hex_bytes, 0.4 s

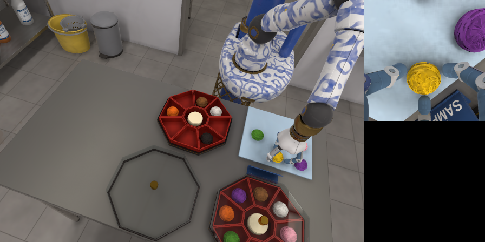R 406 728 359, 0 100 -1, -9 -1 -100, 52, tips 0 -34 146, 30 17 146, -29 17 146. Base. Camera 757, 6 83 56, 100 -7 0

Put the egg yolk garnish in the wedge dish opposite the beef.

7FD7F780C800800800B0C80083E7FD7C27D97FF8437DA7FF800800800
